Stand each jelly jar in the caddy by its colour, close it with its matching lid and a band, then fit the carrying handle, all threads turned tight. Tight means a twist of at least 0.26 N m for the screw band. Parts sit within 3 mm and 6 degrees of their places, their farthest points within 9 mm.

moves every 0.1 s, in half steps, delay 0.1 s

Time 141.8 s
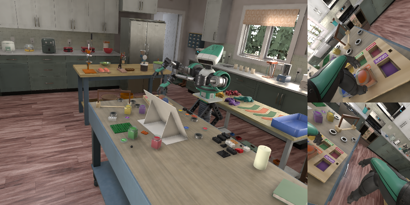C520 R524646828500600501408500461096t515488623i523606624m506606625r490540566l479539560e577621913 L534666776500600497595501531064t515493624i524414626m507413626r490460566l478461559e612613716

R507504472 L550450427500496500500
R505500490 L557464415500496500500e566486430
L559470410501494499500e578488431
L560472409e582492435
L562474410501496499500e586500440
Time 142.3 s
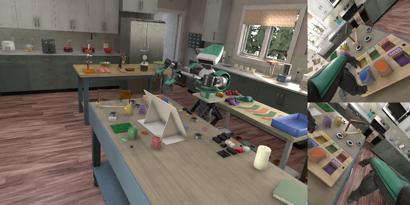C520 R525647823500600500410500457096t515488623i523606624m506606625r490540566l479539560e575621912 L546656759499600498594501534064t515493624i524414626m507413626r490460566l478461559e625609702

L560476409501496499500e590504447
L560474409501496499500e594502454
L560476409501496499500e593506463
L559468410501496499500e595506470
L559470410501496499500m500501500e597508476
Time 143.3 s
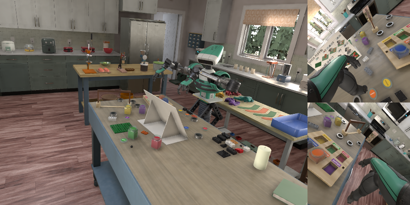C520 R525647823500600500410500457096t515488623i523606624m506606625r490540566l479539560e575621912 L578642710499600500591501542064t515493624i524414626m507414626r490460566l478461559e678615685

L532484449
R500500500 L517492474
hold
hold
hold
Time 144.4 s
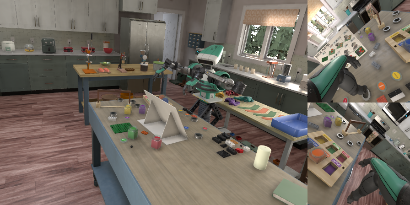C520 R525647822500600500410500456096t515488623i523606624m506606625r490540566l479539560e574621912 L584640701500600501590500543064t515493624i524414626m507414626r490460566l478461559e684616686

B496480513
B495476516
B494473518
B493470521
B493465523
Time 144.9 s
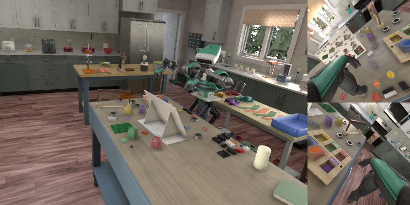C520 R522647827500600500412500452096t515488623i523606624m506606625r490540566l479539560e567621919 L587640709500600500588500548064t515493624i524414626m507414626r490460566l478461559e688616698

B492461526
B491458528
B490456530
B490453532
B490451534
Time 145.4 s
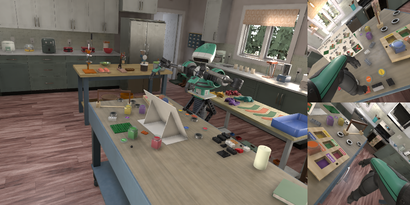C520 R515647835500600500418500443096t515488623i523606624m506606625r490540566l479539560e548621932 L592640725500600500582500557064t515493624i524414626m507414626r490460566l478461559e694616728

B490448535
B489446536
B489445537
B488444538
B488442539
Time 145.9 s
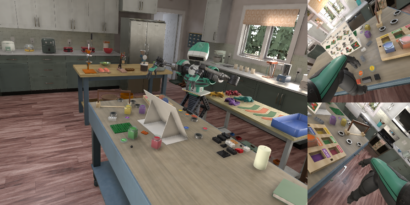C520 R506647843500600500425500434096t515488623i523606624m506606625r490540566l479539560e530621942 L595640742500600500575500566064t515493624i524414626m507414626r490460566l478461559e696616754

B488441539
B489442539
B489442539
B488442539
B488443539
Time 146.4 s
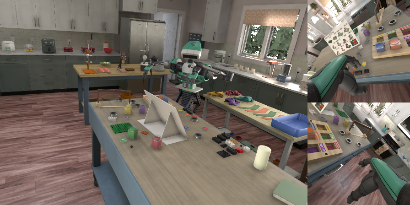C520 R494647852500600500435500424096t515488623i523606624m506606625r490540566l479539560e504621953 L597639764500600500565500576064t515493624i524414626m507414626r490460566l478461559e695616789

B489444538
B489445537
B489447536
B489449535
B490451533
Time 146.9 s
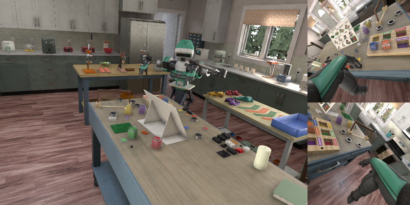C520 R482647858500600500445500416096t515488623i523606624m506606625r490540566l479539560e478621960 L595639785500600500555500584064t515493624i524414626m507414626r490460566l478461559e689616823

B490454531
B491457529
B492460527
B492463525
B493466523
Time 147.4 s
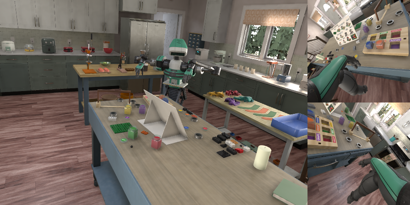C520 R471647862500600500455500411096t515488623i523606624m506606625r490540566l479539560e457621963 L592639801500600500545500589064t515493624i524414626m507414626r490460566l478461559e681616850

B493470520
B494474517
B495478515
B496482512
B497487509
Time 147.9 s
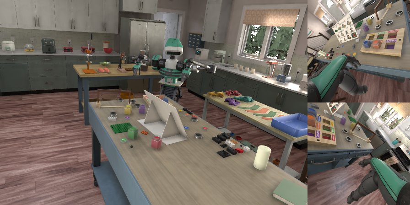C520 R464647864500600500462500408096t515488623i523606624m506606625r490540566l479539560e441621963 L589639813500600500538500592064t515493624i524414626m507414626r490460566l478461559e674616868

B498491506
hold
hold
hold
hold
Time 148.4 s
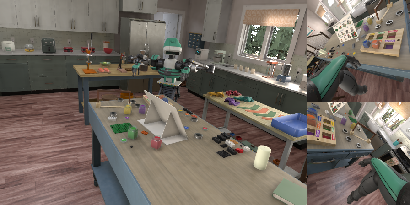C520 R462647864500600500463500407096t515488623i523606624m506606625r490540566l479539560e439621963 L588639815500600500537500593064t515493624i524414626m507414626r490460566l478461559e672616871

hold
hold
hold
B501498500
B503496501
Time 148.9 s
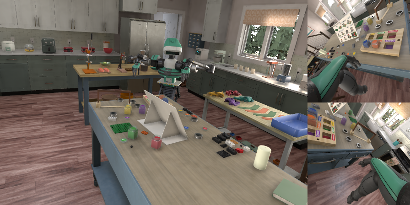C520 R462647864500600500463500407096t515488623i523606624m506606625r490540566l479539560e439621963 L588640814500600500537500593064t515493624i524414626m507414626r490460566l478461559e672616871

B506492502
B508489503
B511485503
B513483503
B515480504
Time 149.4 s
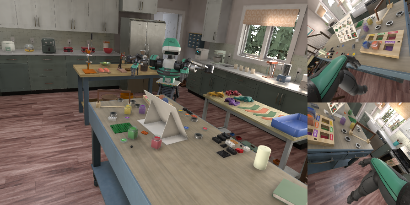C520 R458647862500600500464500407096t515488623i523606624m506606625r490540566l479539560e433621961 L584640813500600500536500593064t515493624i524414626m507414626r490460566l478461559e668616870

B517477505
B519473506
B522470506
B524468507
B526465508
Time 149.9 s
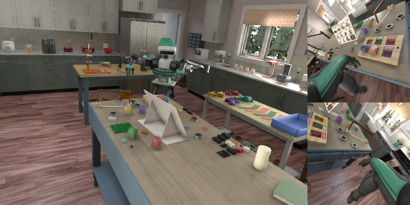C520 R445647856500600500465500406096t515488623i523606624m506606625r490540566l479539560e418621955 L572640810500600500535500594064t515493624i524414626m507414626r490460566l478461559e654616868

B527462508
B530460509
B532458509
B533455510
B535452510
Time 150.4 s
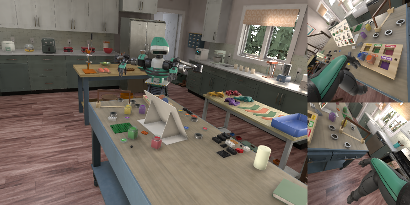C520 R424647846500600500468500405096t515488623i523606624m506606625r490540566l479539560e394621944 L552639803500600500532500595064t515493624i524414626m507414626r490460566l478461559e633616864

B537451511
B538449511
B539447511
B541444512
B543443512
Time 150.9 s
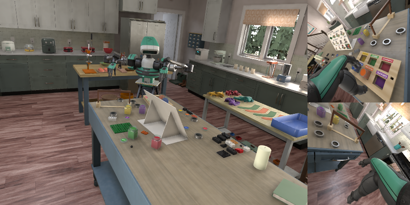C520 R397647832500600500472500404096t515488623i523606624m506606625r490540566l479539560e364621929 L526640794500600500528500596064t515493624i524414626m507414626r490460566l478461559e605616858

B543442512
B544441512
B545439513
B546438514
B547437514
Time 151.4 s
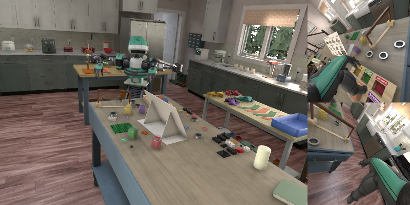C520 R366647814500600500476500403096t515488623i523606624m506606625r490540566l479539560e328621909 L497640782500600500524500597064t515493624i524414626m507414626r490460566l478461559e573616850

B548437514
B548436514
B548435514
B548435514
B549435514
